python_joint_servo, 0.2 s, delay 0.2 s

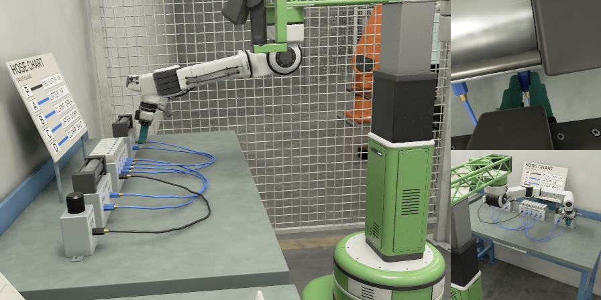R joints 2 80 92 71 -67 -80 -72, 820 -371 55, 26 -2 -96, -7 -100 0, 14. Torso joints 438. Base. Camera 699 1476 503, -11 -96 -27, -99 13 -4
arm.servo_j([0.028, 1.398, 1.610, 1.246, -1.166, -1.389, -1.248])
arm.gripper.move(0.014)
torso.move(0.438)
base.move(0.000, 0.000, 0.000)

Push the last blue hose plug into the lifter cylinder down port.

arm.servo_j([0.043, 1.394, 1.596, 1.175, -1.163, -1.371, -1.193])
arm.gripper.move(0.000)
